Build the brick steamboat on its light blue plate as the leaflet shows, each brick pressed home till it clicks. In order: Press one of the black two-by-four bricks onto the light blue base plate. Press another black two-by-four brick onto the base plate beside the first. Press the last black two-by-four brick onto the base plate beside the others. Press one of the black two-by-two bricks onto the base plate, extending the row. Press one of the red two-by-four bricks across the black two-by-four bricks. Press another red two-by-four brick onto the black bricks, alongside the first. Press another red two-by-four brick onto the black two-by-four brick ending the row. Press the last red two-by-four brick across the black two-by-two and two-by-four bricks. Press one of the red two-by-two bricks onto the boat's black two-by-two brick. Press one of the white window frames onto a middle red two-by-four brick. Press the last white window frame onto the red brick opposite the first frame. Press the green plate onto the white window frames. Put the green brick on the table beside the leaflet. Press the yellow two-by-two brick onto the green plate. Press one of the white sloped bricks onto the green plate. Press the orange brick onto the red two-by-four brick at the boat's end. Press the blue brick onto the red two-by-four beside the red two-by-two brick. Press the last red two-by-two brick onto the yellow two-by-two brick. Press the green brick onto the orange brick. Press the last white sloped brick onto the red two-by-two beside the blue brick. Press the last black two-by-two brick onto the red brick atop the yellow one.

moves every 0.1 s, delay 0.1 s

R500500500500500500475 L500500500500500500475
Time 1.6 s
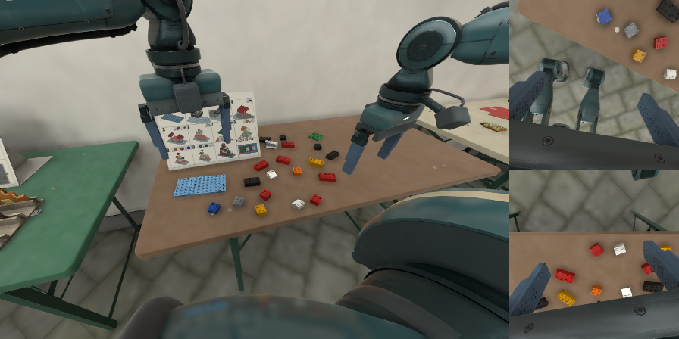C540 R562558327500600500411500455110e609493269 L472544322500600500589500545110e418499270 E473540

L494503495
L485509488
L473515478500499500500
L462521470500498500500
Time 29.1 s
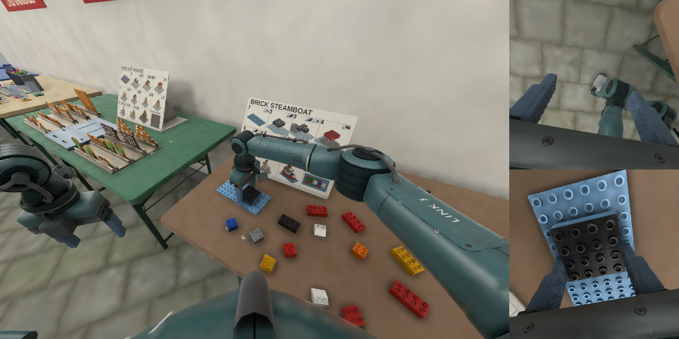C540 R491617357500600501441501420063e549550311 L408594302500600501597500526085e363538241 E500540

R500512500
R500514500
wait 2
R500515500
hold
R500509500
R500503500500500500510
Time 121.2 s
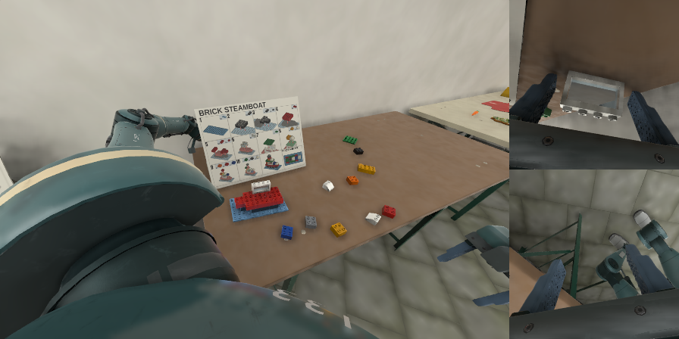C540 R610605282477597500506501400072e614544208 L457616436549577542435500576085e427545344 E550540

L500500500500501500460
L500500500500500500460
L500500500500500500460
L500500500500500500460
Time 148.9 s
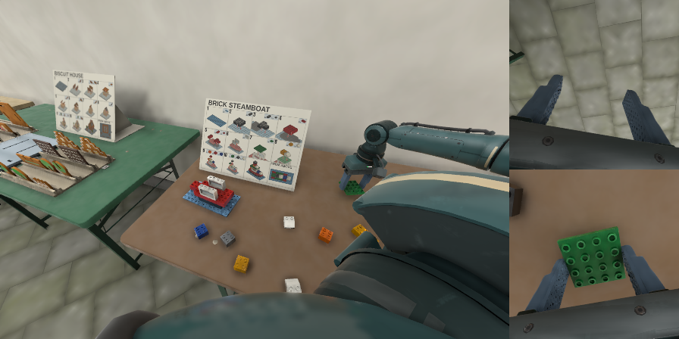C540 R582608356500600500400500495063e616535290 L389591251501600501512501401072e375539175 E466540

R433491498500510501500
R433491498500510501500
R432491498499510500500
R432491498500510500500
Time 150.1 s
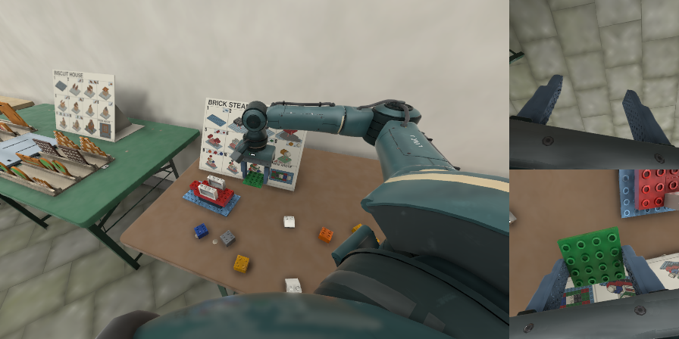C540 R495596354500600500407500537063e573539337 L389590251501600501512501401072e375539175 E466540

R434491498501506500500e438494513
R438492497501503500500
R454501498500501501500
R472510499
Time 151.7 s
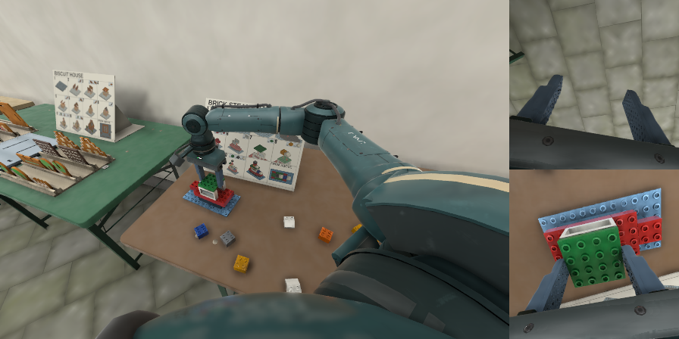C540 R463598352500600501410499543063e537540343 L389591251501600501512501401072e375539175 E466540

R500517500
R500516500
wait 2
R500515500
hold
R500508500
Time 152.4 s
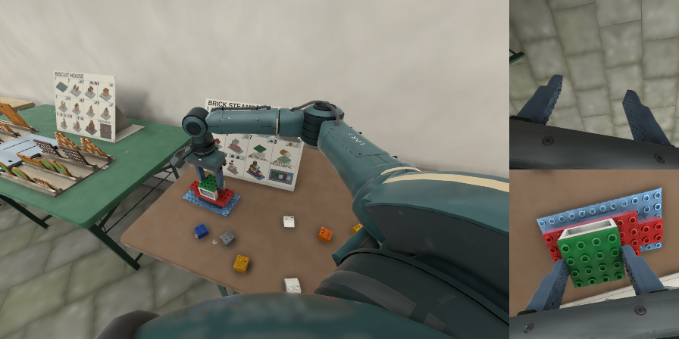C540 R462599353500600502410499543063e537541343 L389591251501600501512501401072e374539176 E466540

R500502500499500500510
R500500500499500500509
hold
hold
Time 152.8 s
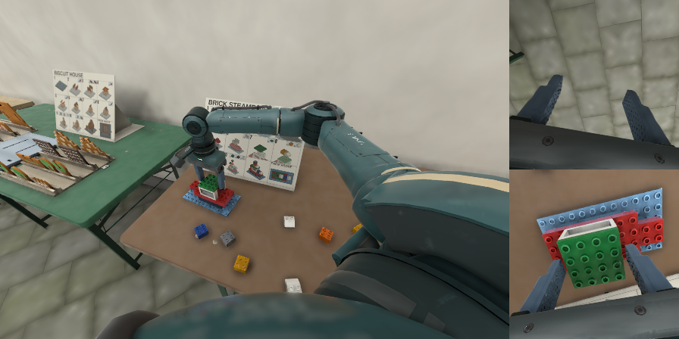C540 R463599352500600501410499543072e538541343 L389591251501600501512501401072e375539175 E466540

hold
hold
R502487502
R507473506500501500489
R517463515499503500500e515481501 Le499500500
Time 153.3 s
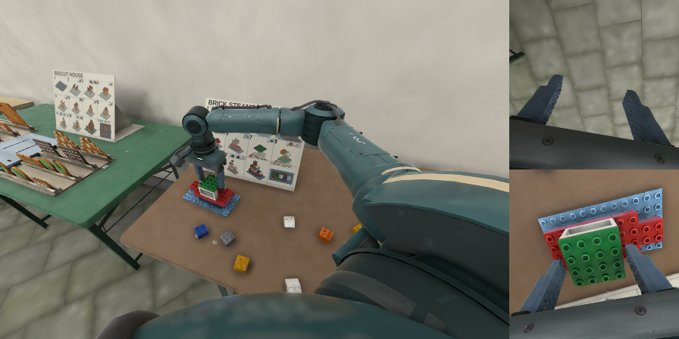C540 R463597352500600501410500543072e538540343 L389591251501600501512501401072e375539175 E466540

R526460523497507501500
R532457529495516503500
R533457529493523505500
R532457530492528507500
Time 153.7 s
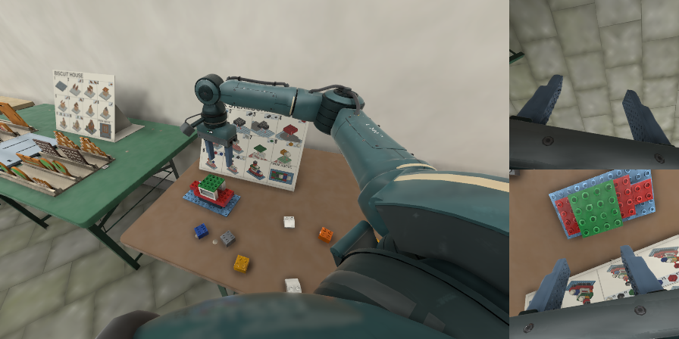C540 R473580362497600497416499555061e546533343 L389591251501600501512501401072e375539175 E466540

R532457530491531509500
R532457531492532510500
R531458532494532510500e522487494
R534463535495532511500
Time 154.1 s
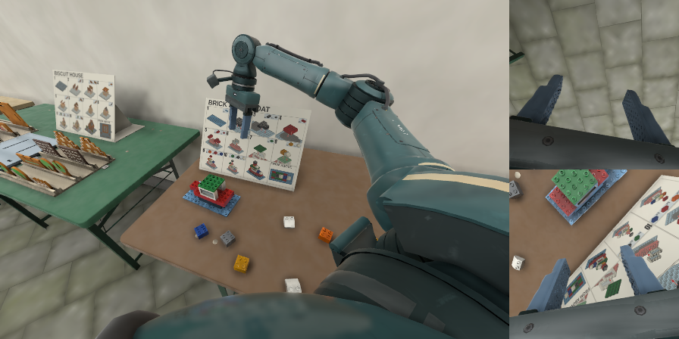C540 R487561375481598490448499586061e557529341 L389591251501600501512501401072e375539175 E466540

R537469538496532512500
R539477542498532512500
R541484545500532512500
R543492547501532512500
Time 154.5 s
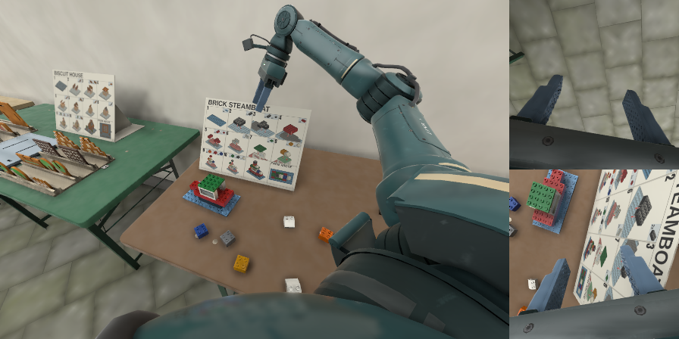C540 R502547391461592498494500600061e567526338 L389590251501600501512501401072e375539175 E466540

R544497548502533511500e521502492
R545500548504533511500
R545501548505531511500
R543513545505526509500
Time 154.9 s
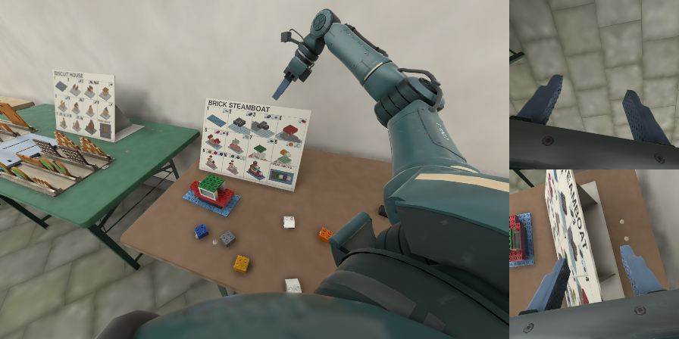C540 R521545412451584523542500591061e576528335 L389591251501600501512501401072e375539175 E466540

R538526540505521506500
R528543529504513503500
R516555517502506501500
R508562509
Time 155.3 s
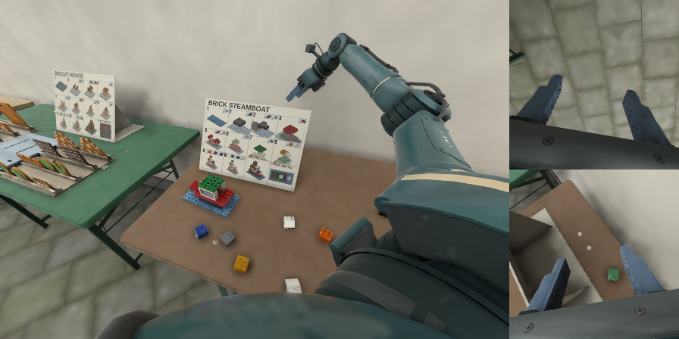C540 R538556428453577543568501573061e580533334 L389591251501600501512501401072e375539175 E466540

R503563504e505518498
R502563502e503516497
R502563502
R502562502
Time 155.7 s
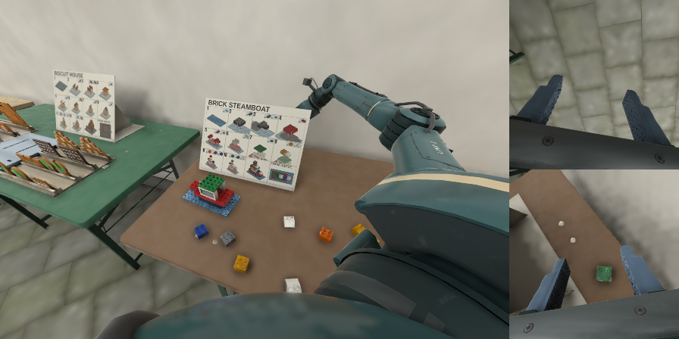C540 R540582431453577544569500572061e582541332 L389591251501600501512501401072e375539175 E466540

R501558502
R501546501
R500532501
R500516500
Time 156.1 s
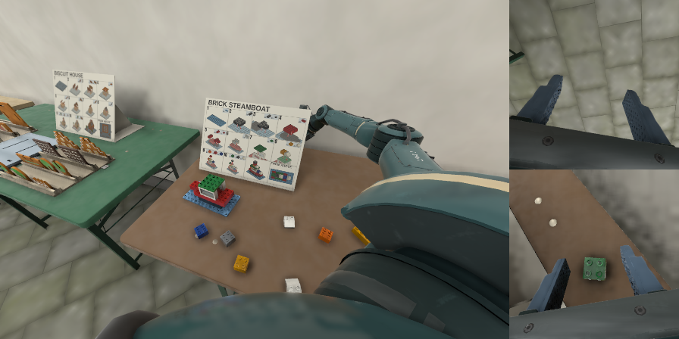C540 R541606431453577544569501572061e578550334 L389591251501600501512501401072e375539175 E466540

R500505500
hold
R500500500
R499501500
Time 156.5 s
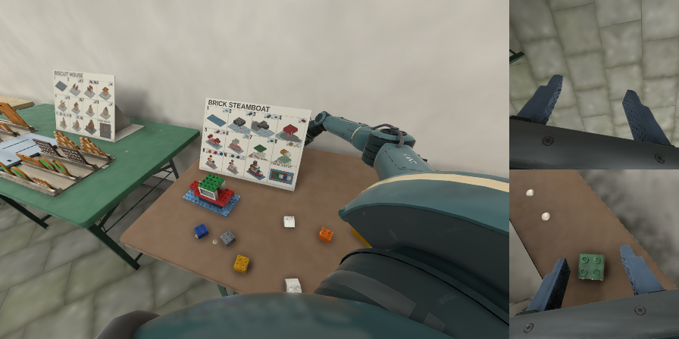C540 R541611431453577544569500572061e576552334 L389591251501600501512501401072e375539175 E466540

R498507498
R497514495
R498516496
R500514499
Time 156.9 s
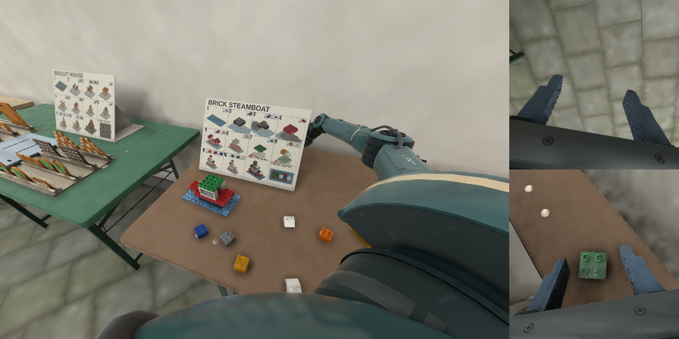C540 R540614430453577544569500572061e576554334 L389591251501600501512501401072e375539175 E466540

R500509500
hold
hold
R500500500501500500462
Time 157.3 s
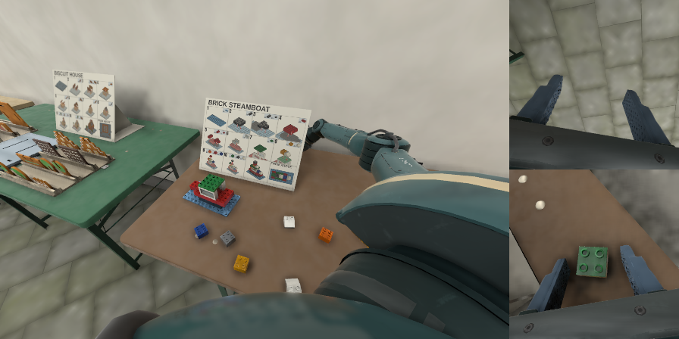C540 R540618430453577544569500572061e575556334 L389591251501600501512501401072e375539175 E466540

hold
R500500500500500500500
hold
hold
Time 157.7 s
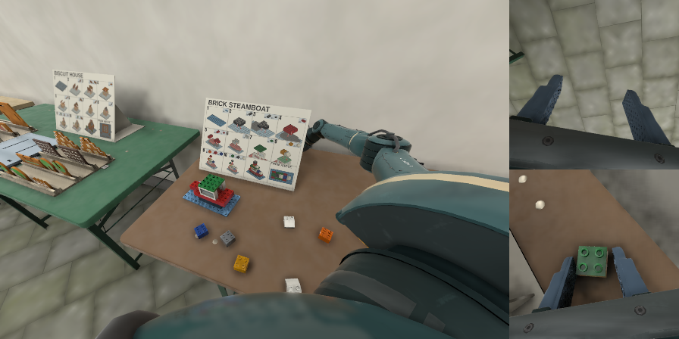C540 R540618430453576545569500572039e576556333 L389591251501600501512501401072e375539175 E466540

hold
hold
hold
R501486499
R503472495501499500500
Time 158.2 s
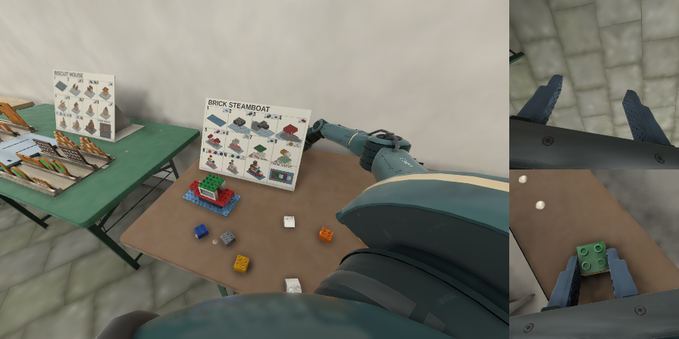C540 R540618430453576544569500572031e576556333 L389591251501600501512501401072e375539175 E466540

R510463481502496502500
R517464466504492505500
R524475452505488507500
R525488443506486507500
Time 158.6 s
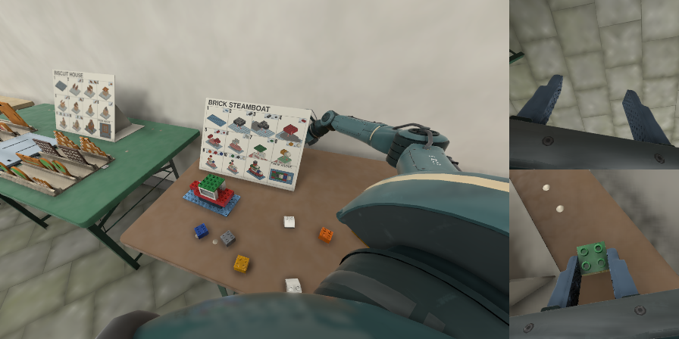C540 R544604422449573544565499576031e590548326 L389591251501600501512501401072e375539175 E466540

R519493438505484508500
R512492436504482508500
R504490434504481507500e523472466
R498487432504480506500e519477466
